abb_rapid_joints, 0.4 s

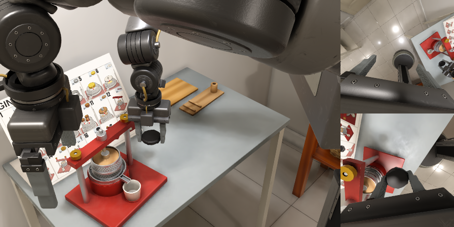R joints 84 21 -116 104 -63 -12 88, 456 -161 182, 0 0 -100, -99 11 0, 54. L joints 130 29 -126 95 -73 33 150, 547 283 518, 0 0 -100, 0 -100 0, 110. Torso joints 939. Base. Camera 375 672 909, 2 -79 -61, -100 -1 -2
T_ROB_R: MoveAbsJ [84.3,20.6,-116.2,103.6,-63.5,-11.7,88.0], vmax, fine, tool0;
T_ROB_R: g_MoveTo 54.5;
T_ROB_L: MoveAbsJ [130.3,29.0,-126.4,95.0,-72.7,33.1,149.8], vmax, fine, tool0;
T_ROB_L: g_MoveTo 110.0;
Set_torso [939.0];
Set_base [0.0,0.0,0.0];

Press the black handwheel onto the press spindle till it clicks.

T_ROB_R: MoveAbsJ [92.8,17.8,-113.5,93.7,-67.2,1.2,82.2], vmax, fine, tool0;
T_ROB_R: g_MoveTo 42.9;
T_ROB_L: MoveAbsJ [130.3,29.0,-126.4,95.0,-72.8,33.2,149.7], vmax, fine, tool0;
Set_base [0.0,-0.1,0.0];
